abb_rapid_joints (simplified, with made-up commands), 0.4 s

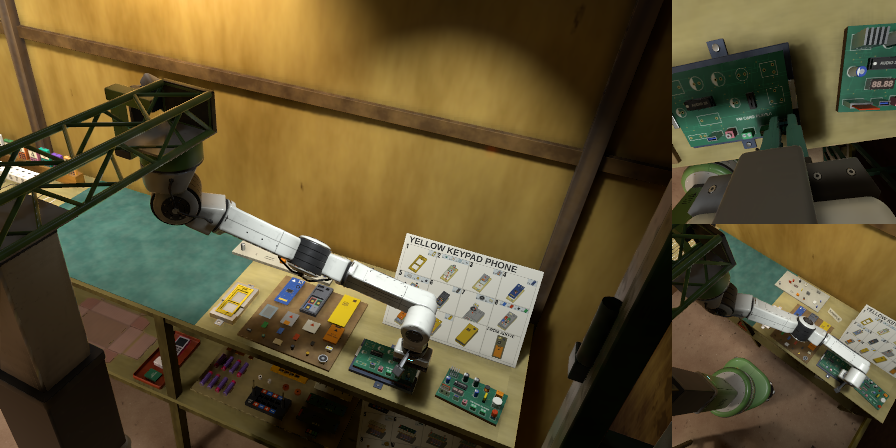R joints 53 57 58 38 -38 -81 -89, 516 -595 894, 14 1 -99, 5 -100 0, 12. Torso joints 591. Base. Camera -507 -770 2084, 76 32 -57, 43 -90 7
MoveAbsJ [53.2,56.6,58.1,38.1,-37.8,-80.6,-89.2], v10, fine, tool0;
g_MoveTo 11.9;
Set_torso [591.0];
Set_base [0.0,0.0,0.0];

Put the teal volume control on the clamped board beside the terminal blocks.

MoveAbsJ [53.9,56.4,58.1,36.9,-37.2,-79.4,-89.2], v20, fine, tool0;
g_MoveTo 8.1;
Set_base [0.0,0.1,0.0];
